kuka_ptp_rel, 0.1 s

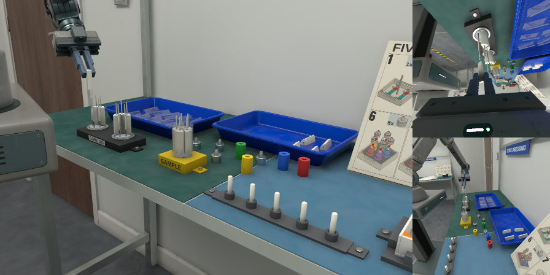R joints -54 39 5 107 153 -77 -17, 333 257 169, 2 -72 -69, 100 3 0, 11. Torso joints 572. Base. Camera 71 -678 304, 53 79 -31, 83 -56 2

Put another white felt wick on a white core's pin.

PTP_REL {A1 -0.02, A2 0.26, A3 -0.12, A4 -0.23, A5 0.15, A6 -0.06, A7 0.39}
GRIP(9.9)
